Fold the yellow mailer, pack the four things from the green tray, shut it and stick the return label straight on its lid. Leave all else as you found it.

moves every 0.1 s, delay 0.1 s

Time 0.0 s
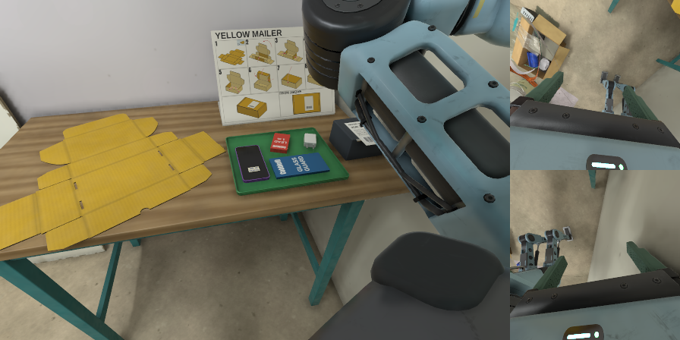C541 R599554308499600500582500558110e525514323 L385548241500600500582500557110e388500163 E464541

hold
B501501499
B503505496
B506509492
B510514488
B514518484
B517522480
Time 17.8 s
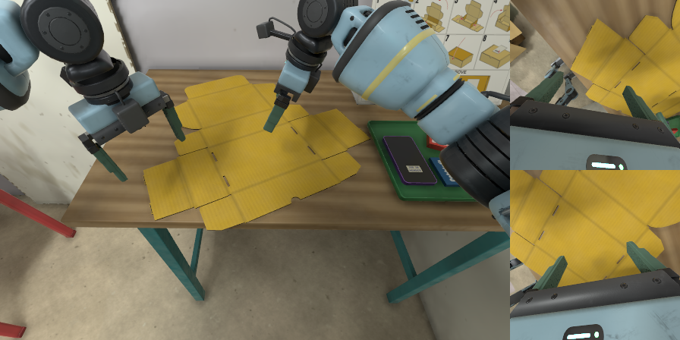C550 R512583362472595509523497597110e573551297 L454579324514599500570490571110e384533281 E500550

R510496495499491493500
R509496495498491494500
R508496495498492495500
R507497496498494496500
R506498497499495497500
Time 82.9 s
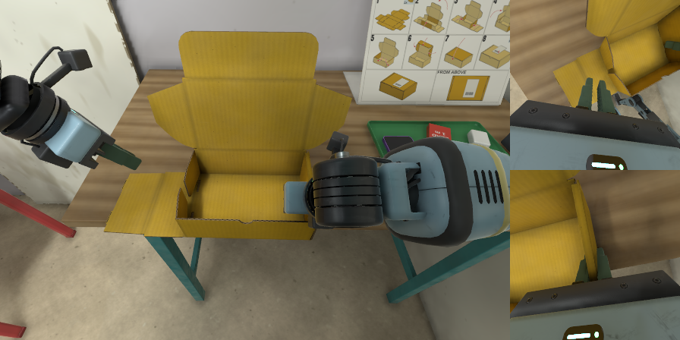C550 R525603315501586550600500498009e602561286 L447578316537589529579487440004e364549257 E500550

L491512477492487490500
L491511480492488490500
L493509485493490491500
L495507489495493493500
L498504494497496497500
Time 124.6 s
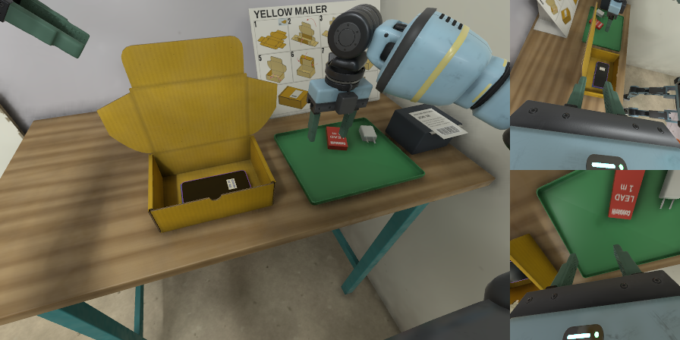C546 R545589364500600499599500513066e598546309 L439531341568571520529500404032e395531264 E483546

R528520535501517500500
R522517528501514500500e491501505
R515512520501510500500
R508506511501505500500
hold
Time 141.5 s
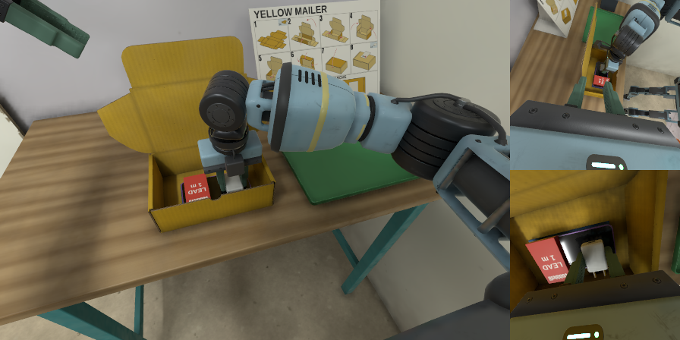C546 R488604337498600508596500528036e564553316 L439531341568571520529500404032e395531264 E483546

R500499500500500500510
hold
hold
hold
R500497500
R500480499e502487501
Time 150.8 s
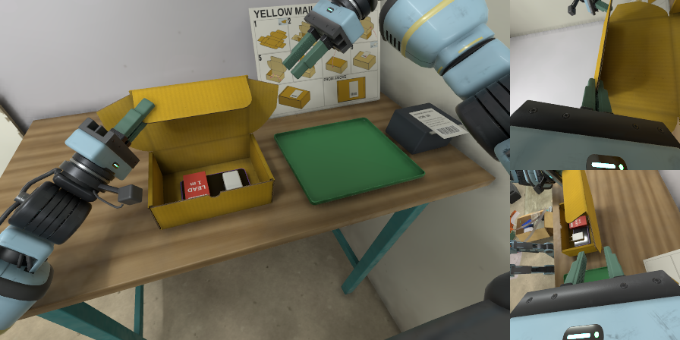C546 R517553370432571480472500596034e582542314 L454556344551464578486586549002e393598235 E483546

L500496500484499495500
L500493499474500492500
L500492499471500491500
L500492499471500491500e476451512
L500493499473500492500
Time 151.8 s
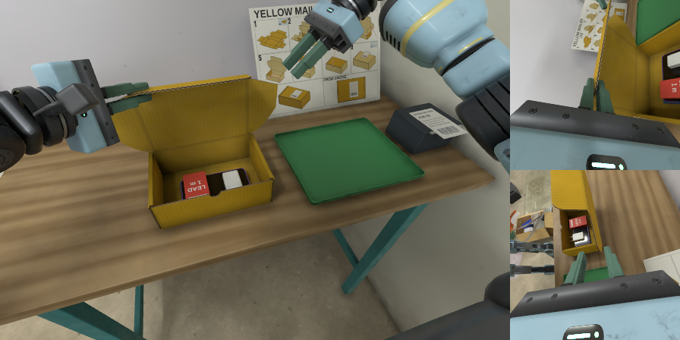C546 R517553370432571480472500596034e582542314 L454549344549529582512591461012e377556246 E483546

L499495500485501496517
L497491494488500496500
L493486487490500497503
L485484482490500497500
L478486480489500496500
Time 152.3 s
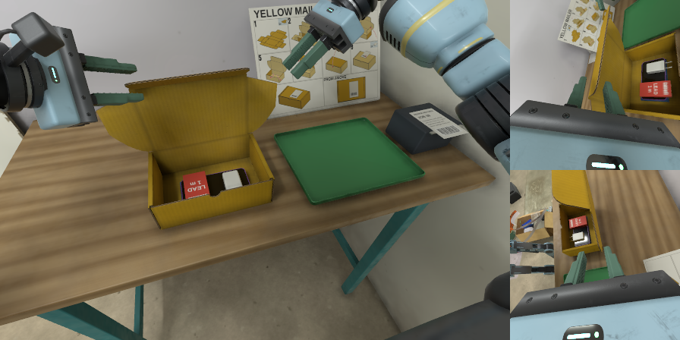C546 R517553370432571480472500596034e582542315 L451543339552544574518579441032e375548246 E483546

L472495487484500495500
L467504495479500494500
L466509503474500492500
L466512507471500491500
L472515509470501491500
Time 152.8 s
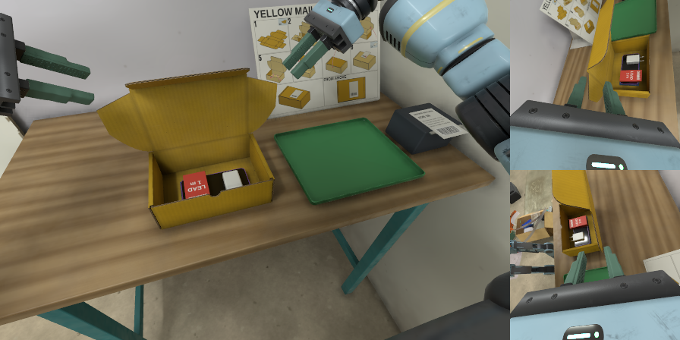C546 R517553370432571480472500596034e583542315 L433545337558563552526546415032e375544245 E483546

L477517511470501492500
L482517511474500493500e523490528
L486516510478499494500e522490523
L492511506486499496500
hold
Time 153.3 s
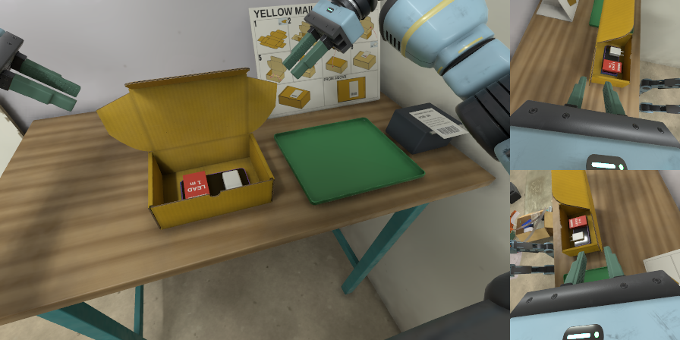C546 R517553370432571480472500596034e582542314 L425553342568570521528502404032e386540258 E483546

hold
hold
hold
hold
R492506502 L506507503500494500500
R484512503501499501500 L512513506499490500500
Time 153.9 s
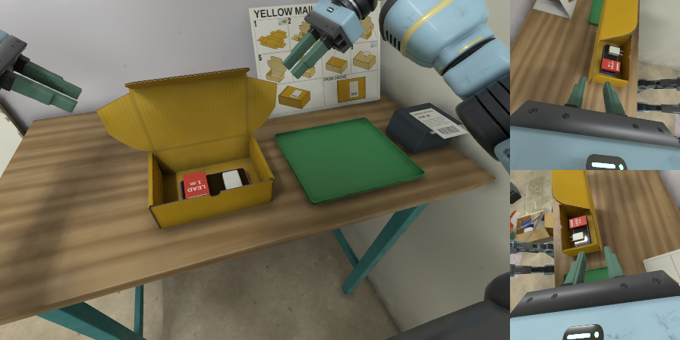C546 R517553370432571480472500596034e581543315 L425553342567571522530502405032e385541257 E483546

R480518500e494507501 L516519508499493500500
R480519497 L518520508
R484517496 L517518507
R488514496 L512513505
R493507497 L507506503
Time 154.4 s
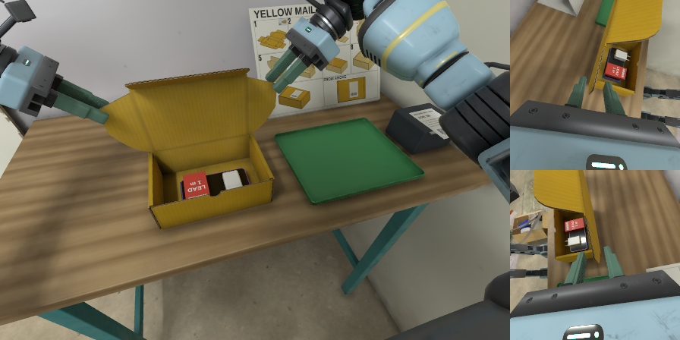C546 R507562369432570480471499596034e579547315 L433563346565571527538501407032e387546259 E483546

R498502499500500500496 L503502501500500500496
hold
R500500500500500500496 L499500500500500500496
R500500500500500500496 L499500500
R500500500 L500500500500500500496
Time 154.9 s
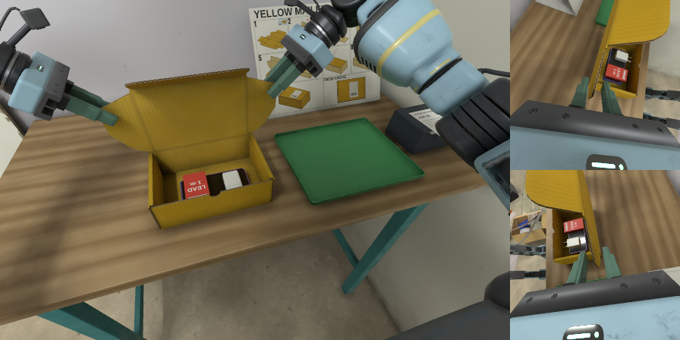C546 R506563369432570480471499596026e579548315 L434564347565571527538501407024e387546259 E483546

R500500500500500500496
L500500500500500500496
R500500500500500500496
L500500500500500500496
R500500500500500500496
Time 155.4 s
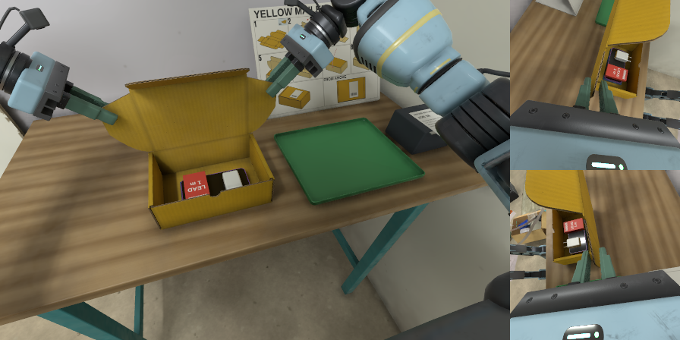C546 R506563369432570480471499596018e579548315 L434564347565571527538501407012e387546259 E483546

L500500500500500500497
R500500500500500499496
L500500500500500500497
R500500500500500500497
L500500500500500500497
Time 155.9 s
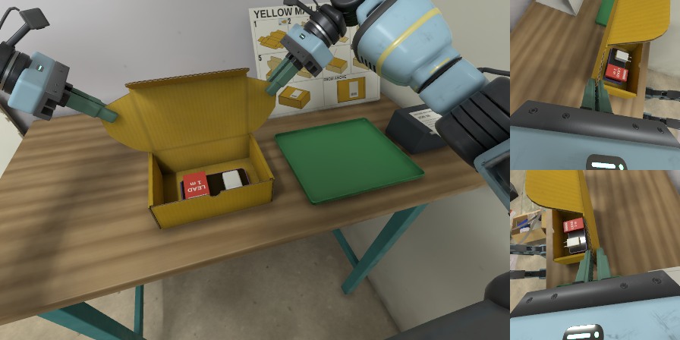C546 R506563369432571480471499596003e579548315 L434564347565571527538501407003e387546259 E483546

R500500500500500500497
hold
L500500500500500499506
R500500499500501500506 L500500499500499500500
R501501496501507501500 L501501497502495500500
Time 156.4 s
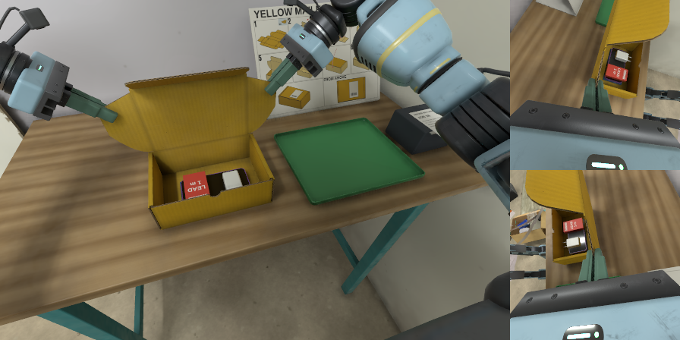C546 R506563369432571481471499596002e579548315 L434563347565571527538501407002e387546259 E483546

R502502492503514501500 L502501494503490500500
R503503489504518502500 L503502492504487500500
R502503489504520502500 L504503491505485500500
R502504489503522502500e537506484 L504504491504483500500e481498478
R501504489502524502500 L505504492503480500500e484497479
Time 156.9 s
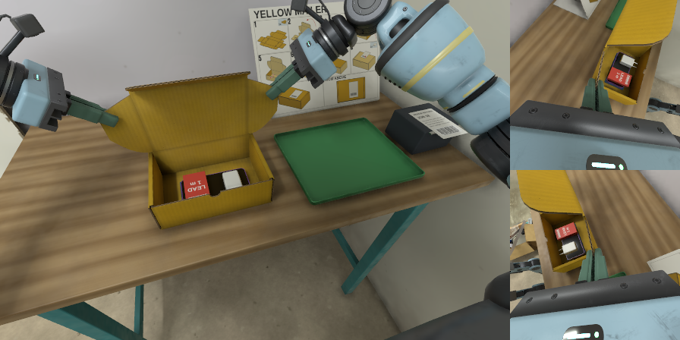C546 R507564365428569502496492600003e595554310 L436564344558569543554507416002e379549251 E483546

R500505489502526503500 L506504492503477499500e487496482
R499505489502527503500 L508505491503474499500e491496487
R498505490501527503500 L509505492502473498500
R497505492500527503500 L509504494502474497500
R496505493500527504500 L509504495502474497500
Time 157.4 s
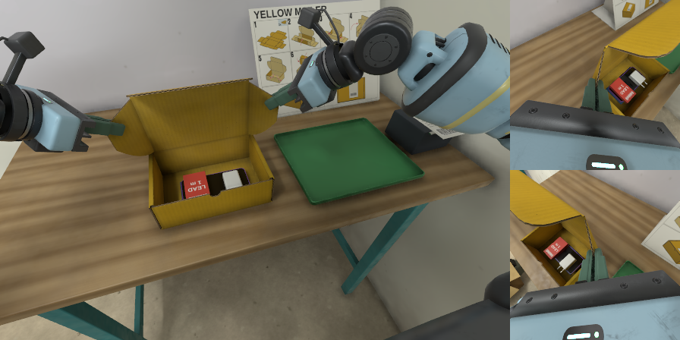C546 R506565358434563541546490588003e609554303 L440565338531563571587510452003e373547243 E483546

R495505493500527504500 L509504496502474497500
R495504494500527504500 L510504498502474497500
R494504495500527505500 L510504499502475496500
R494504496501527505500 L510504500503475496500e525503528
R493504497501526505500 L509504500504475496500e527502528
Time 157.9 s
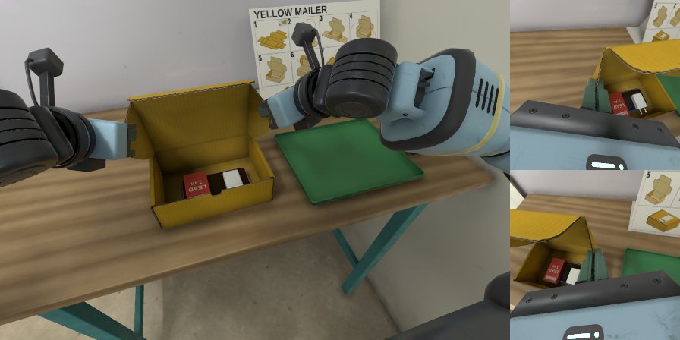C546 R503566353456557569582494556003e599558308 L445566336498557582600505499003e383550255 E483546

R494504497501525506500 L509503500504476496500
R494504496502523506500 L509504499504478496500
R496505494504520506500 L508505498507481497500
R498507493507517507500 L507507496509484498500
R500509492510511506500e489510500 L506509493511489501500
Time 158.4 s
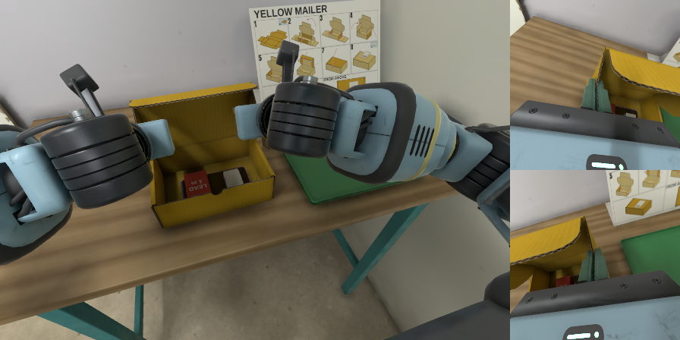C546 R500567349481549585598503520003e583564312 L450567335468549582593497538003e397553266 E483546

R503511492512506505500 L504511491513495503500
R504513491515503505500 L503513490515498504500e501510499
R504514491516501505500 L502514489516500505500
R505515491517500504500 L502515490516500505500
R505516492517500504500 L501516490517501505500
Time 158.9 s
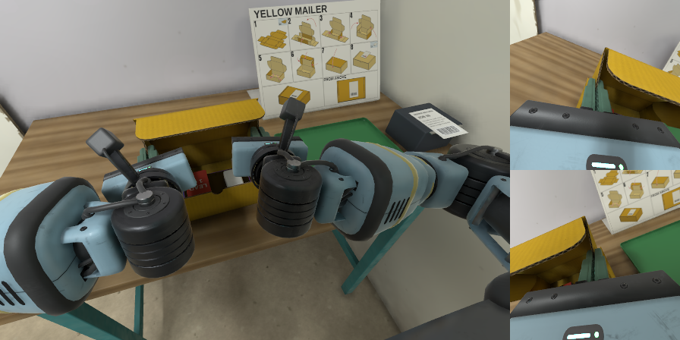C546 R501573344483521596598509515003e585572308 L452573330461521590591491541003e399560266 E483546

R504514493515499503500 L500515491514501505500
R503510495511499502500 L500511493510501504500e502507499
R502505498505500501500 L500507496505500502500
R501502500
hold
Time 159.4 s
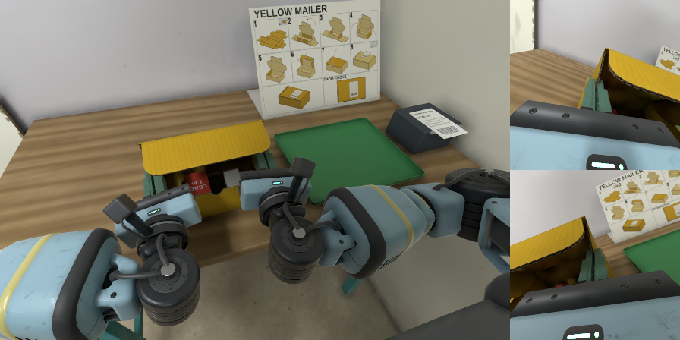C546 R502579341480500598597510520003e588577305 L453578327463501593592490537003e399563265 E483546

hold
L500500500500500500500
hold
hold
hold
L500500500500500500500
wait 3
L500500500500500500513
hold
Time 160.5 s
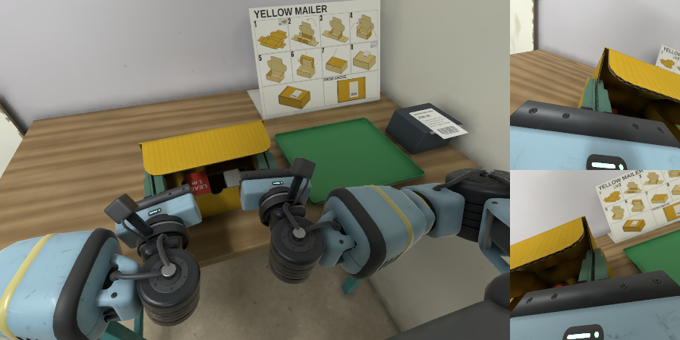C546 R502579341480501598597510520003e588577305 L453578327463501593592491537005e399563265 E483546

hold
hold
L502500497
L506501484501499499500
L510501473e506515499
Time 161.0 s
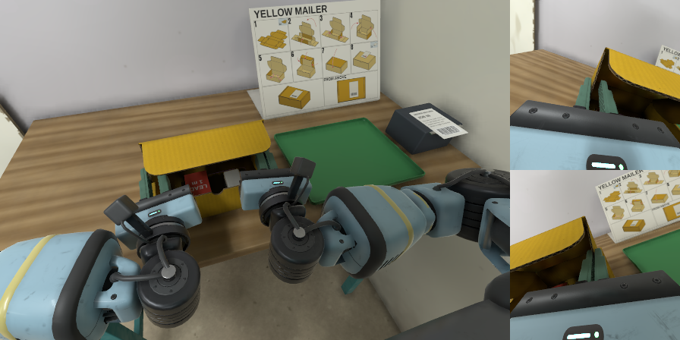C546 R502579341480501598597510520003e588577305 L454578324462500593592491538016e400564265 E483546

L509500473e504526493
L502498481500500500496e498533485
L481498490e480531471
L463498498499500499497e466520462
L457494508495502497500
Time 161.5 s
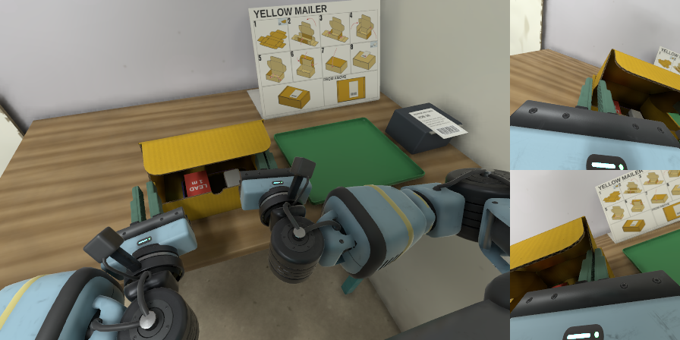C546 R502579341480501598598510520002e588577305 L448578315462502593592490538008e393578254 E483546

L461490516490505494497
L472486521485507491500
L483483522482508489500
L494478519480509487500e486468498
L501475516478509486500e492465505
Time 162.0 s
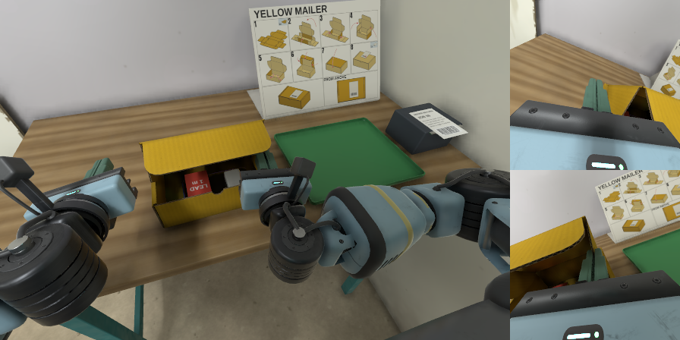C546 R502579341480501598598510520002e588577305 L435569326477533592594483530000e379565245 E483546

L506477513477510486500e497468508
L510481513477511486500e501474510
L516491514476511485500
L524499516475511484500
L539505520474512484500
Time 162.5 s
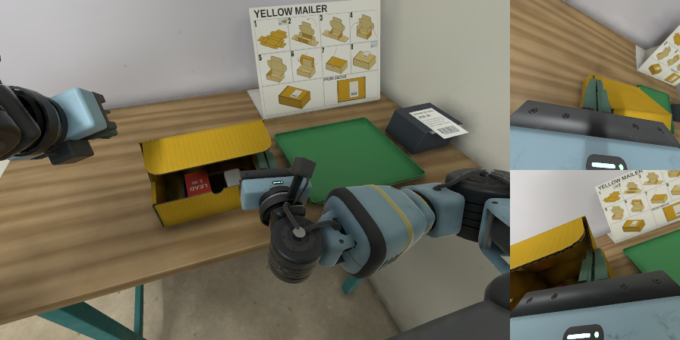C546 R502578341480501598598510520002e588577305 L442561334507571570592469522000e382552253 E483546

L552506523473512483500
L557507524475511484500
L552506521479510487500
L535508512486506492500e533495520
L518508503493503496500
